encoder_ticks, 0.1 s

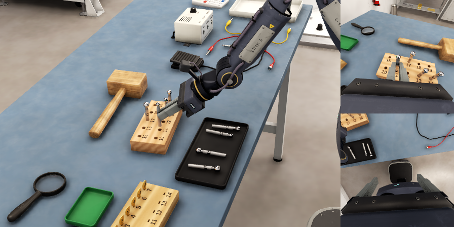R joints -32 29 20 83 -22 86 56, 375 38 291, 0 0 -100, 0 -100 0, 110. L joints -22 45 -41 107 15 -21 -1, 612 329 92, 75 30 -59, 36 -93 0, 9. Torso joints 527. Camera 60 1336 872, 38 -73 -56, -90 -44 -5
1684,2379,2281,2992,1796,3030,2687,110,1799,2556,1578,3268,2219,1812,2039,9,527

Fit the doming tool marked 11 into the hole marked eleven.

1684,2379,2281,2992,1796,3030,2687,110,1805,2561,1584,3270,2218,1794,2044,0,527
